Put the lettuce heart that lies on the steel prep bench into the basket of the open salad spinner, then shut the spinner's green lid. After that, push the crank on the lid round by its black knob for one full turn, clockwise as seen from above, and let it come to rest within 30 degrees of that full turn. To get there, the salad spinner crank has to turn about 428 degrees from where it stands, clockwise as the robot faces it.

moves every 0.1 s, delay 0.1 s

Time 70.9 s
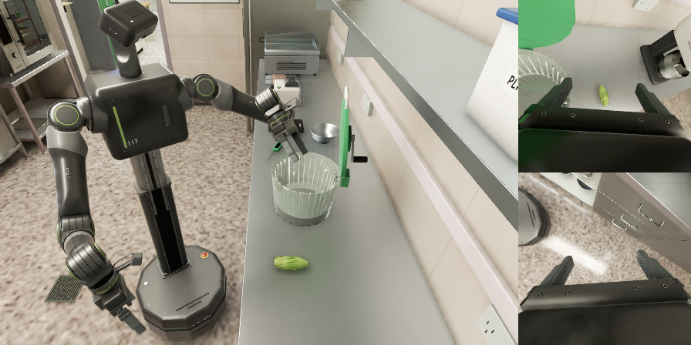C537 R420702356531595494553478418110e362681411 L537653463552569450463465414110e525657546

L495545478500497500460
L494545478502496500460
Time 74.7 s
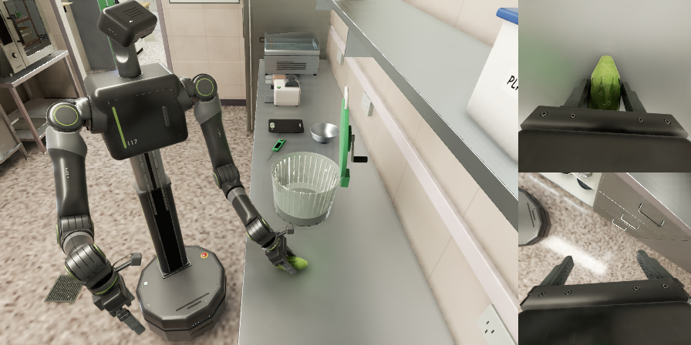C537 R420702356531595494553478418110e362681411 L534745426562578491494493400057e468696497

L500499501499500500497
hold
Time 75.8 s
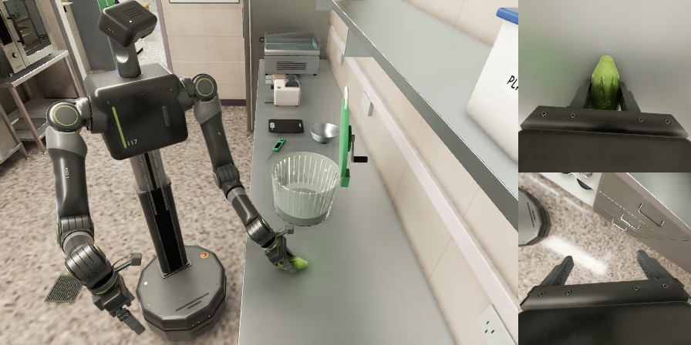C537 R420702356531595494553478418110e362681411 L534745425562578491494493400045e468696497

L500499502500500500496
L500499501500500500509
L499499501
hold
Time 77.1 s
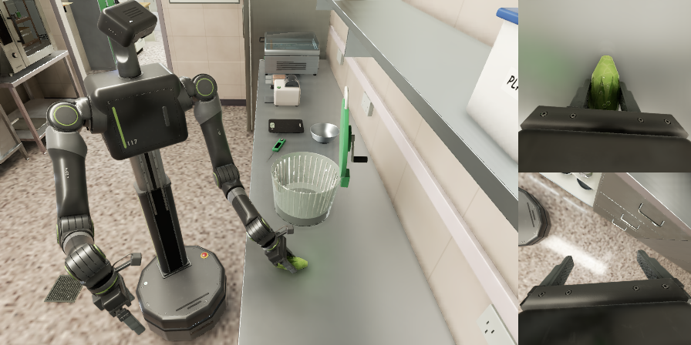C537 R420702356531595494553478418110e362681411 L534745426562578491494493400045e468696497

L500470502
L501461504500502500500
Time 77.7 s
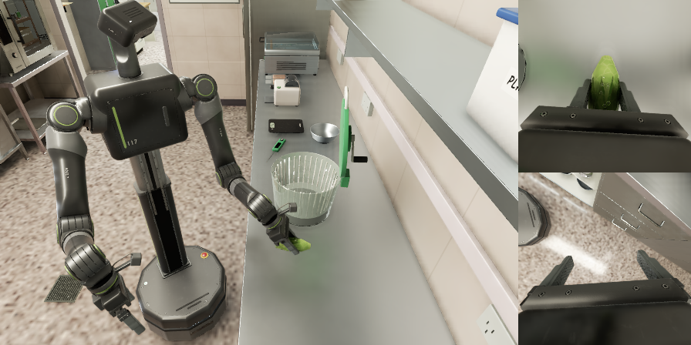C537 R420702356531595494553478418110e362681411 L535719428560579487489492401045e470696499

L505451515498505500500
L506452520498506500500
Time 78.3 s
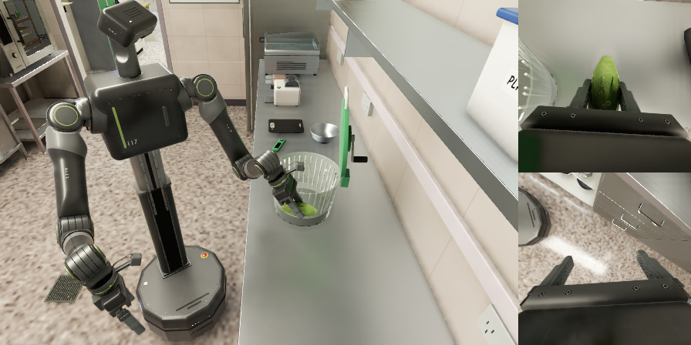C537 R420702356531595494553478418110e362681411 L540691443557578475476487404045e487693510

L515486548501505501500
L515490550502504502500
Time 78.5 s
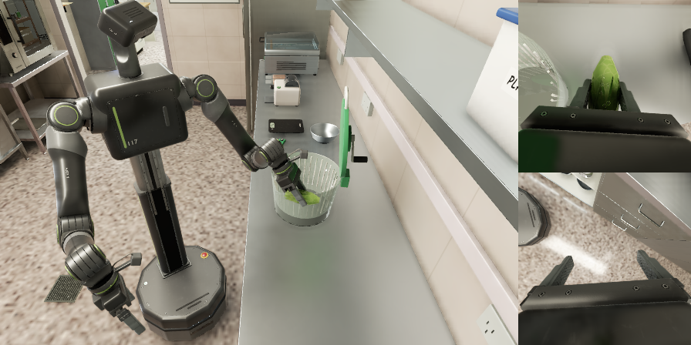C537 R420702356531595494553478418110e362681411 L542688451556578473472487405045e496691521

L515494551504503502500
L514496551505502503500
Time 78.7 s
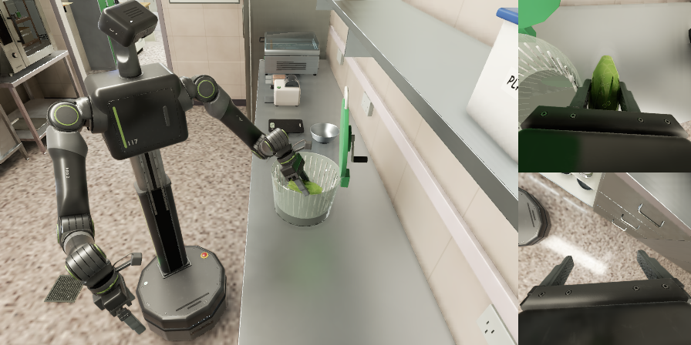C537 R420702356531595494553478418110e362681411 L547685464554580473469489406045e505685535

L513496550505502503500
L511496549505502503500
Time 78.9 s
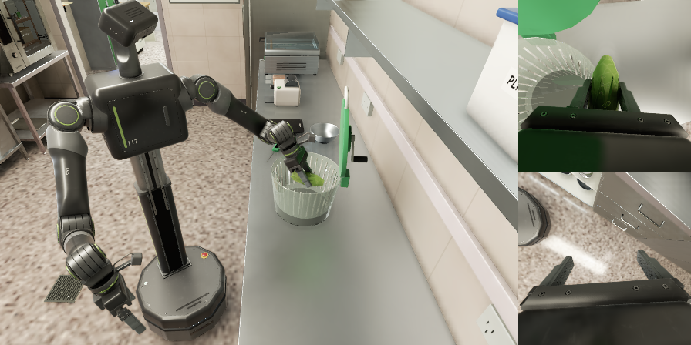C537 R420702356531595494553478418110e362681411 L550685475552582475467492406045e512677550

L510499549505501504500
L509502548506501504500
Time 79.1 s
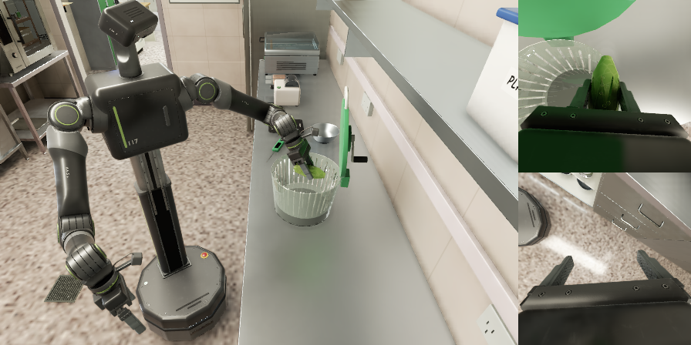C537 R420702356531595494553478418110e362681411 L553685486549584477466495406045e517664565

L507507543505501504500
L504510536504500505500
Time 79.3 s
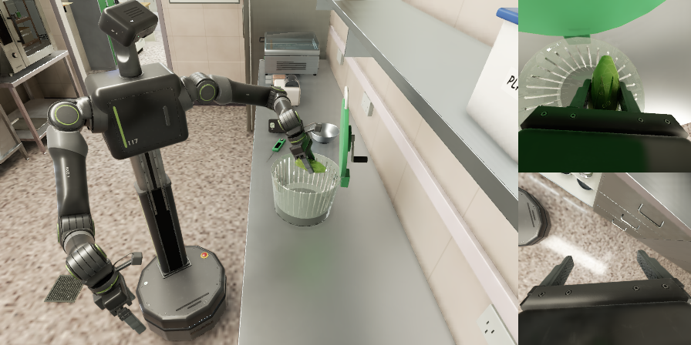C537 R420702356531595494553478418110e362681411 L555686494547586480466497406045e518649577

L501510526503500504500
L500507517501501502500
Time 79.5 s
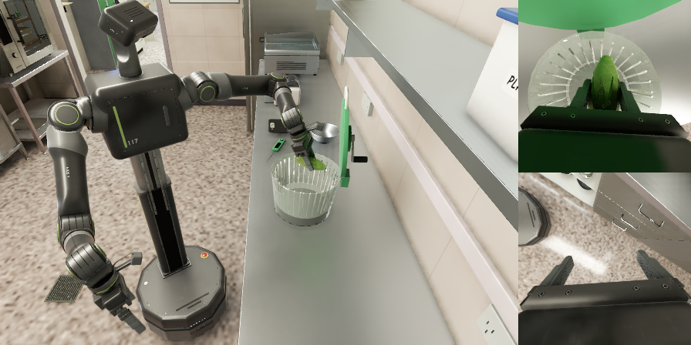C537 R420702356531595494553478418110e362681411 L556689502544588483465499406045e518636584

L500503508500500501500
hold
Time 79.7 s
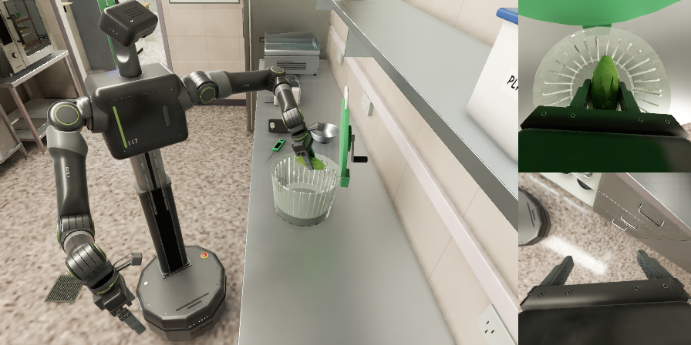C537 R420702356531595494553478418110e362681411 L556691506542589483465499406045e518630586

hold
L498498502
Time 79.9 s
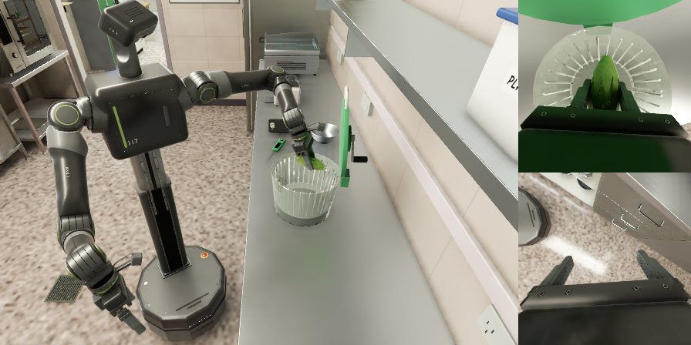C537 R420702356531595494553478418110e362681411 L556691506541590483465499406045e518630586

hold
hold
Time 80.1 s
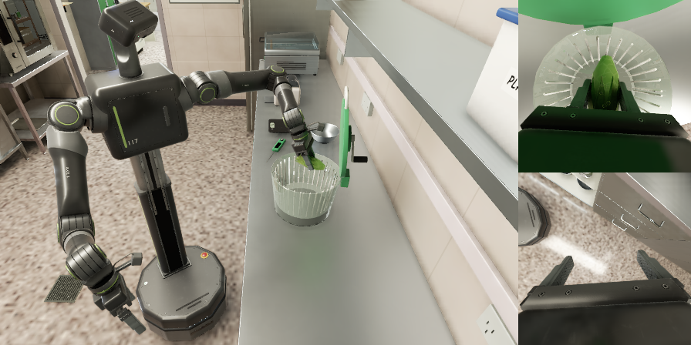C537 R420702356531595494553478418110e362681411 L556691506541590483465499406045e518630586

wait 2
L498498501
L497498501
hold
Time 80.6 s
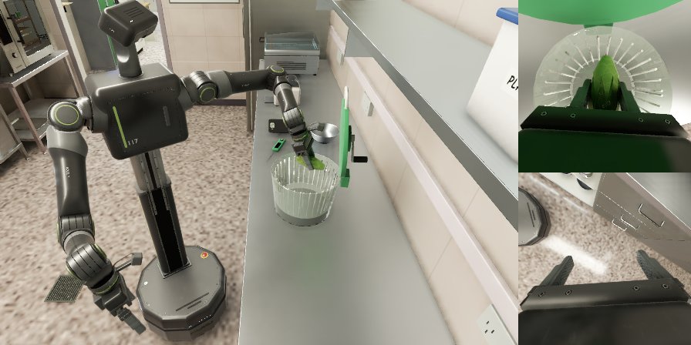C537 R420702356531595494553478418110e362681411 L556691506541590484465499406045e518629586

hold
hold
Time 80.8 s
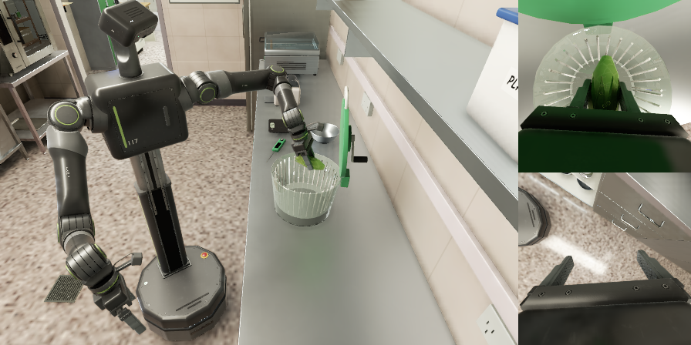C537 R420702356531595494553478418110e362681411 L556691506541590483465499406045e518629586

L498506502
L499515502
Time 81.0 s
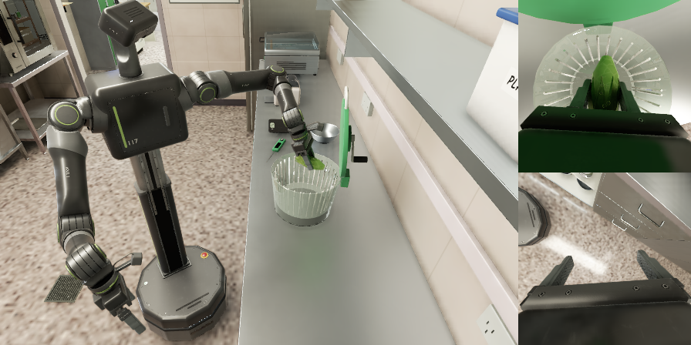C537 R420702356531595494553478418110e362681411 L556691506541590483465499406045e518629586

L500524502
L501533502499499500500
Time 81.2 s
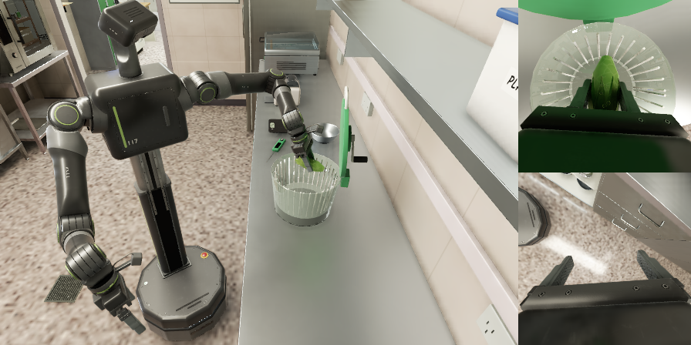C537 R420702356531595494553478418110e362681411 L556695506541590484465499406045e517635586

L501541501499498500500
L501545500500498499500
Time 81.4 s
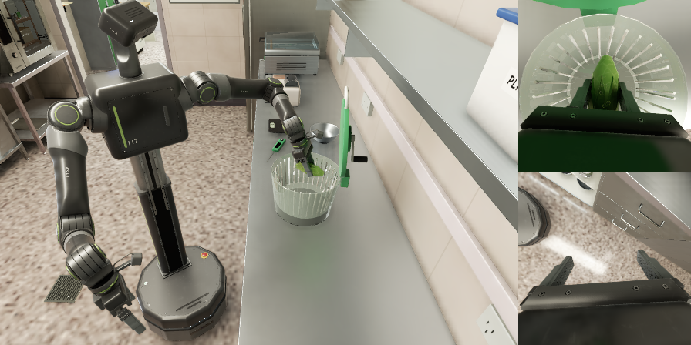C537 R420702356531595494553478418110e362681411 L557700506541590483465499406045e514646586

L500544500
L500541501500499499500
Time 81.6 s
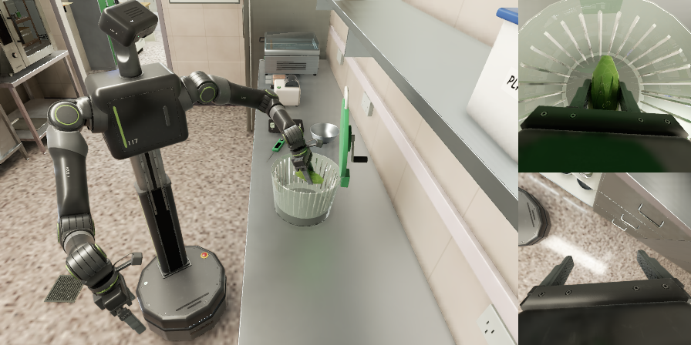C537 R420702356531595494553478418110e362681411 L557710506541590483467498406045e508659584

L499533501
L499524501
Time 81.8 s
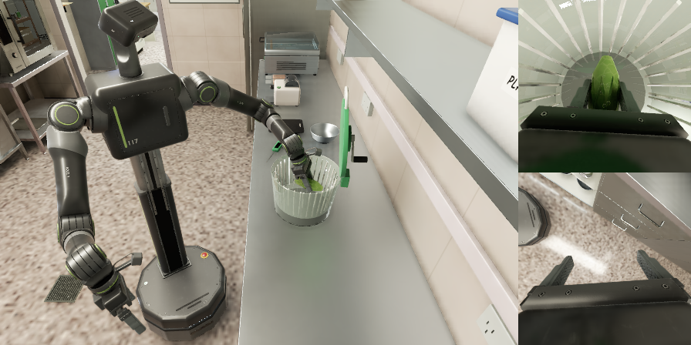C537 R420702356531595494553478418110e362681411 L558722506542589484468498405045e503669582

L499517501
L498512500501500500524
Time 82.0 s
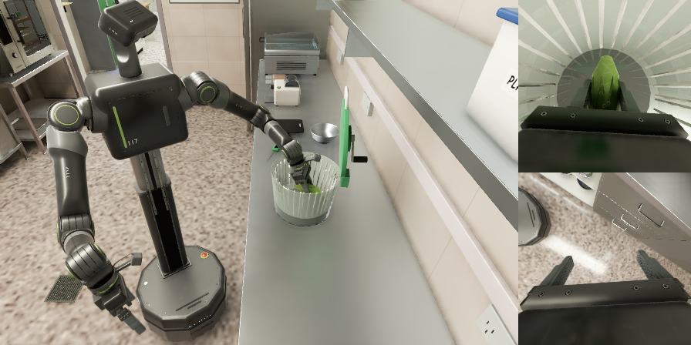C537 R420702356531595494553478418110e362681411 L558728506542589484468498405045e500674580

L498510500
L499508500
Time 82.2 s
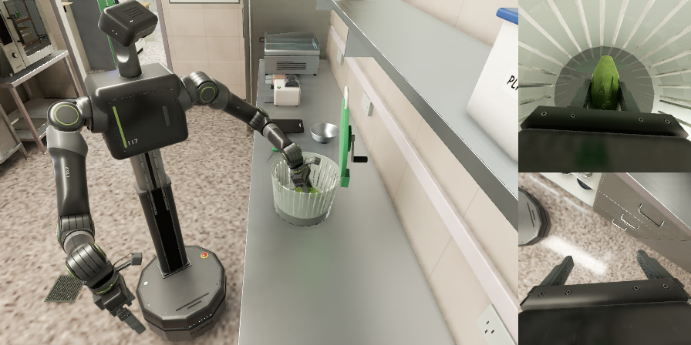C537 R420702356531595494553478418110e362681411 L558731506542589485468499405045e499676579

L499504501
hold
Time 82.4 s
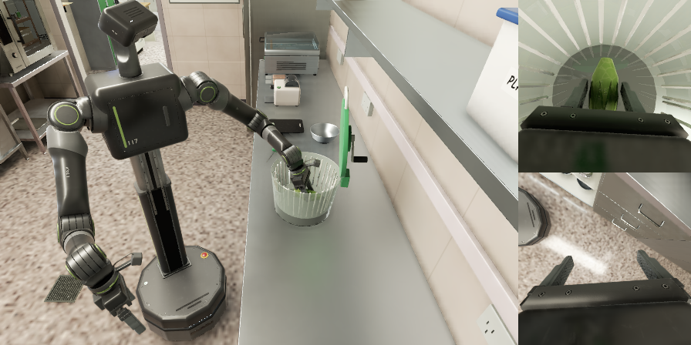C537 R420702356531595494553478418110e362681411 L558733506542589485468499405064e498678578

hold
hold
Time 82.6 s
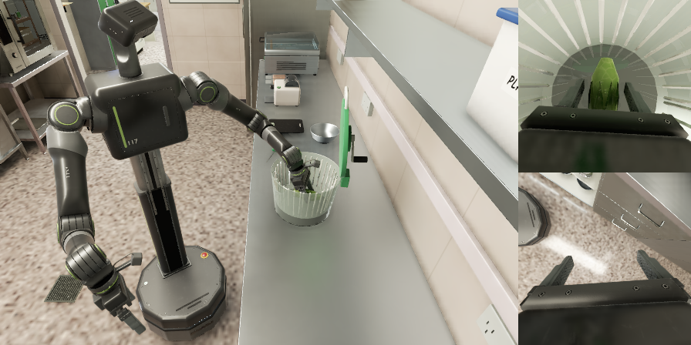C537 R420702356531595494553478418110e362681411 L558734506542589485468499405069e497678578

hold
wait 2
L499491500
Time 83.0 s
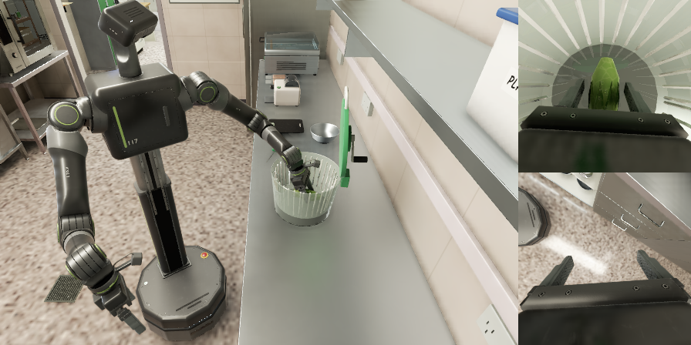C537 R420702356531595494553478418110e362681411 L558734506542589485468499405069e497678578

L499481500500500499462
L498470500
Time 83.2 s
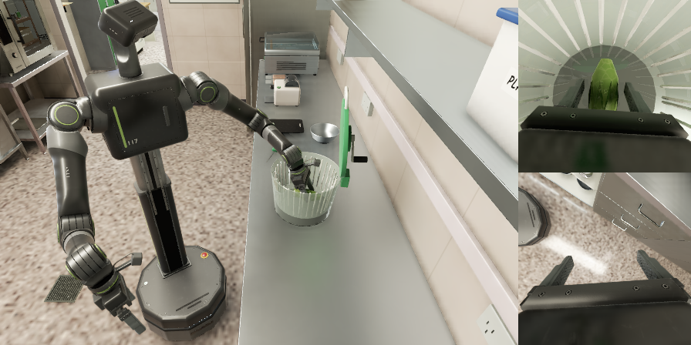C537 R420702356531595494553478418110e362681411 L558731506543589485468499405069e498677578

L498461499
L496455497501501500500
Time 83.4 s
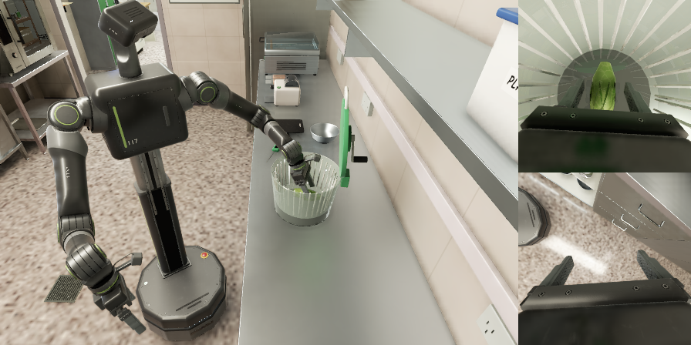C537 R420702356531595494553478418110e362681411 L558724506543589485468500405069e501673580

L494451495501502500500
L493449493501502500500
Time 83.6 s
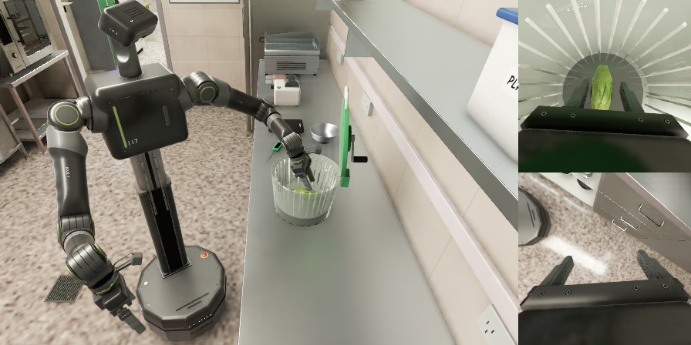C537 R420702356531595494553478418110e362681411 L557714505543589485467500406046e506666582

L491448492501503500500
L489449491501503499500
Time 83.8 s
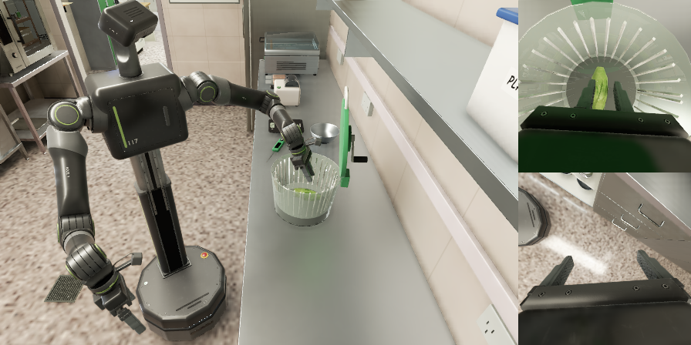C537 R420702356531595494553478418110e362681411 L556706504543589485466501406031e511657583

L487450490501502499500
L485452489501502500500
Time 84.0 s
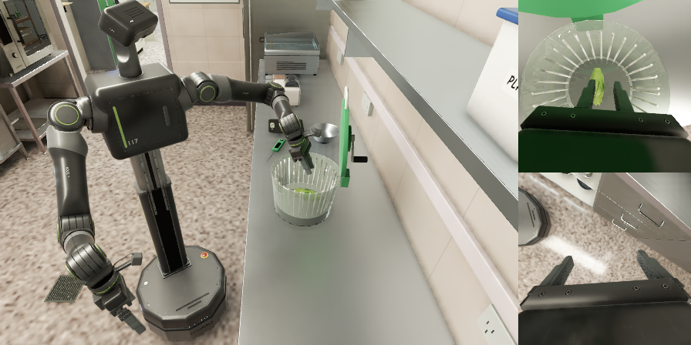C537 R420702356531595494553478418110e362681411 L553692501543589485464502407031e516646582

L484452489500503500500
L482452488499503500500
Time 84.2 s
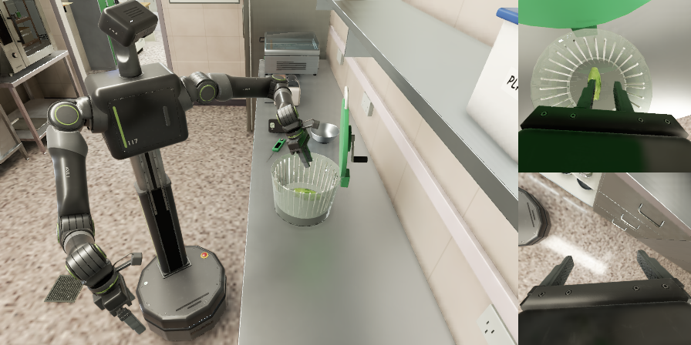C537 R420702356531595494553478418110e362681411 L551684499543589485462503407031e520638581

L480453487499503500500
L479454488499504500500
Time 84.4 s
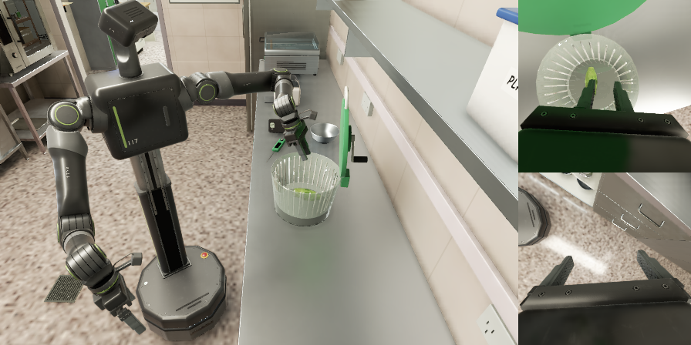C537 R420702356531595494553478418110e362681411 L546671496543589483460502408031e522629579

L478454488498504500500
L477454489497504500500
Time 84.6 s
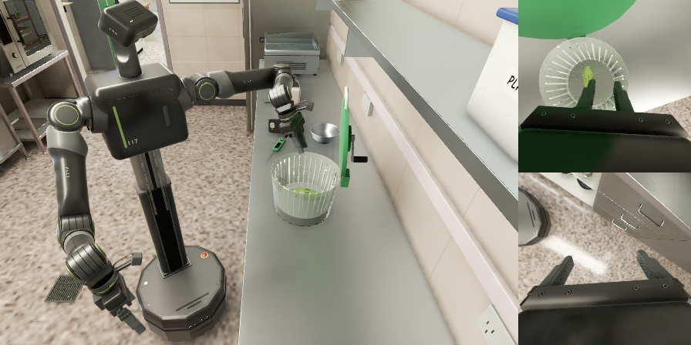C537 R420702356531595494553478418110e362681411 L542661493542589481457501410031e524623576

L476454490496504500500
L476454491495505500500
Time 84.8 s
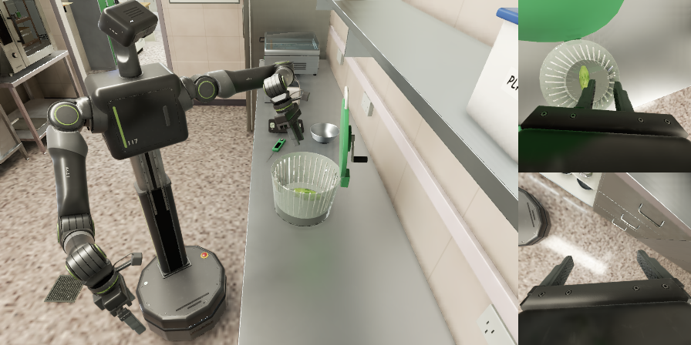C537 R420702356531595494553478418110e362681411 L537651490542588478454499411031e526619573

L477454492495506500500
L477454494495506500500
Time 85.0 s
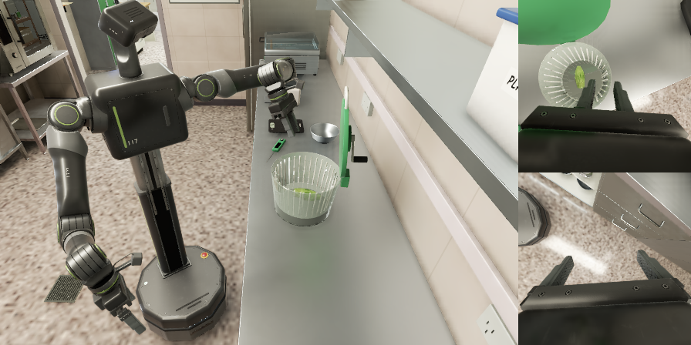C537 R420702356531595494553478418110e362681411 L532641488541587473451496413031e527615571

L477454496494506500500
L479459498494505500500
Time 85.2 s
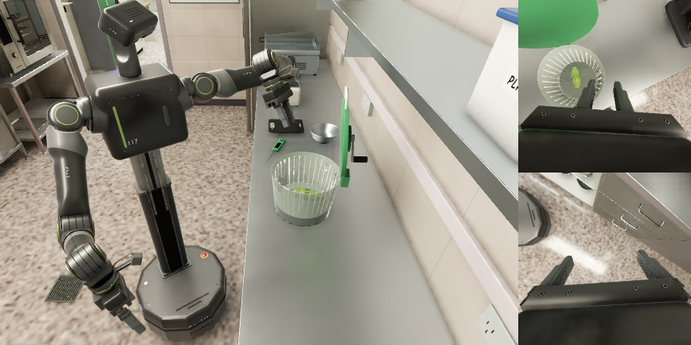C537 R420702356531595494553478418110e362681411 L527630486540586468447493415031e528613568

L482466499494504500500
L487475500495503500500
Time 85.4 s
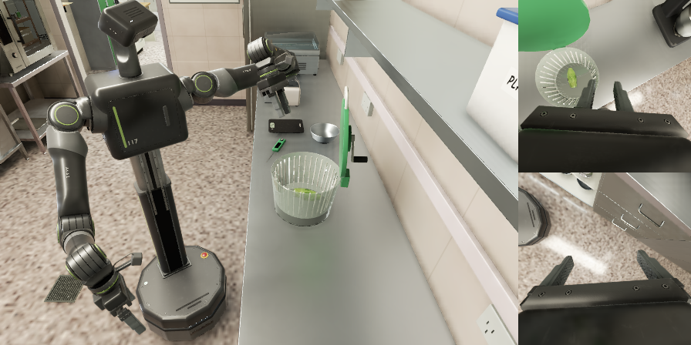C537 R420702356531595494553478418110e362681411 L522622486538584462444489418031e528609566

L492484501497502500500
L496492501
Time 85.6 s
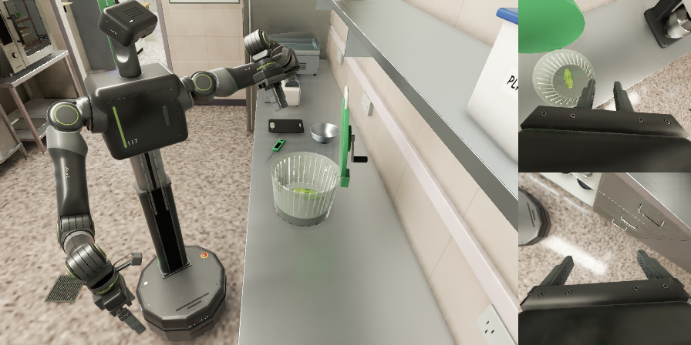C537 R420702356531595494553478418110e362681411 L520617486538583459443486419031e528607565

hold
hold
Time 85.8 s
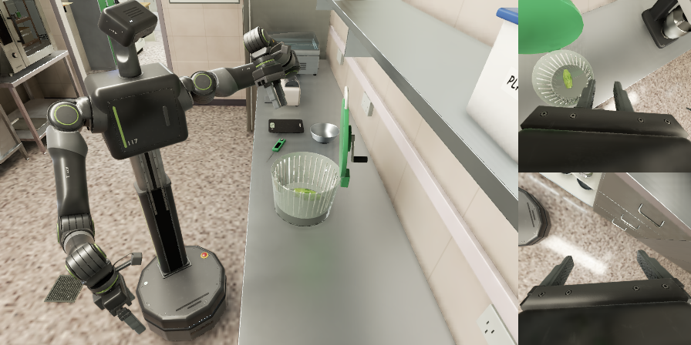C537 R420702356531595494553478418110e362681411 L520616486537583458442486420031e529607564

hold
hold
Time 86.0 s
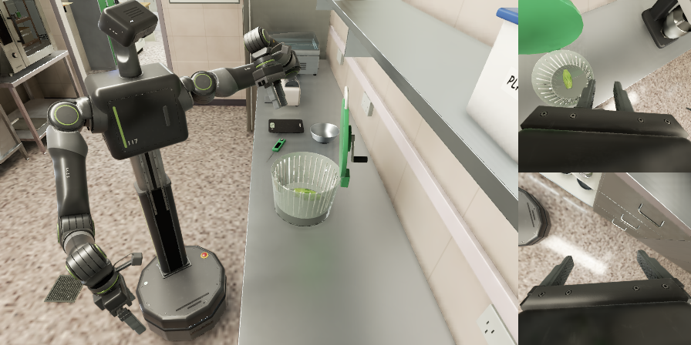C537 R420702356531595494553478418110e362681411 L520616485537583458442486420031e529607564

hold
L498500502
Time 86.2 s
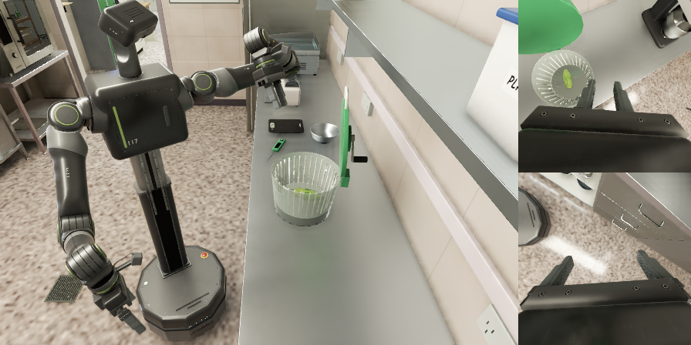C537 R420702356531595494553478418110e362681411 L520616485537583458442486420031e529607564

L498500502
L498500502
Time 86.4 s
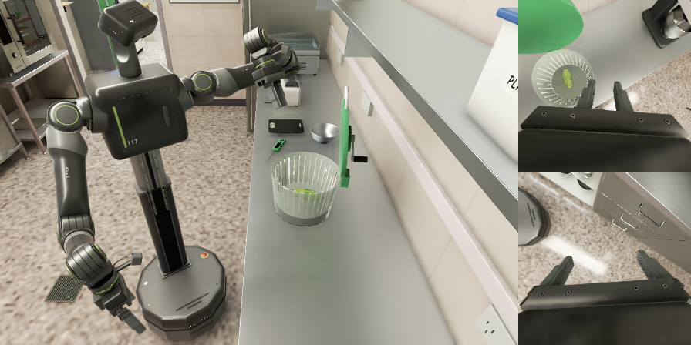C537 R420702356531595494553478418110e362681411 L520616486537583458442486420031e529607564

hold
hold
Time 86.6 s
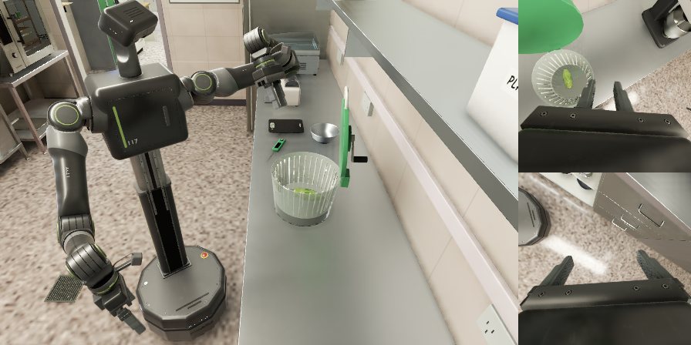C537 R420702356531595494553478418110e362681411 L520616486537583458442486420031e528607565

hold
L500500503499498501500
L505500505498492504500
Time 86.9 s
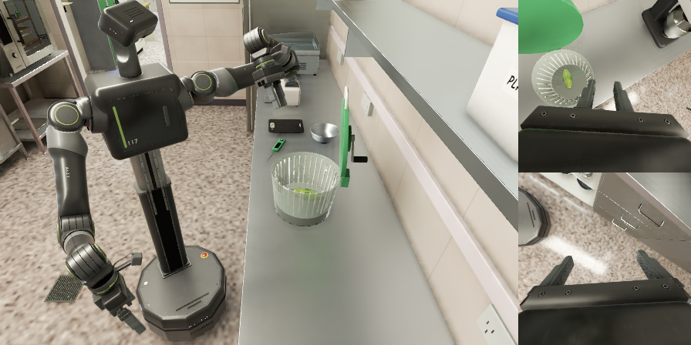C537 R420702356531595494553478418110e362681411 L520616486537583458442486420031e528607565

L512501509498484507500
L520502513496476510500
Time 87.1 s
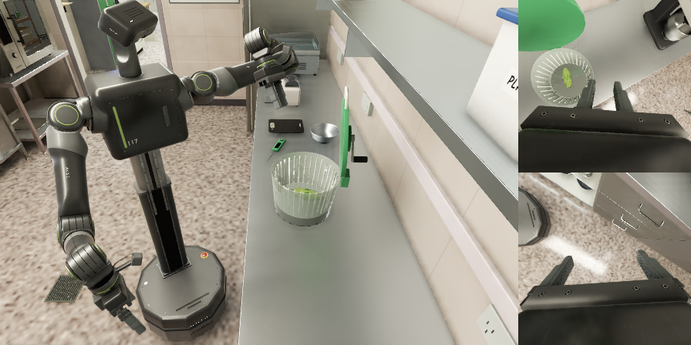C537 R420702356531595494553478418110e362681411 L521616486537583459447483417031e527605567

L528501516494468512500
L532499521493462512500e483473520
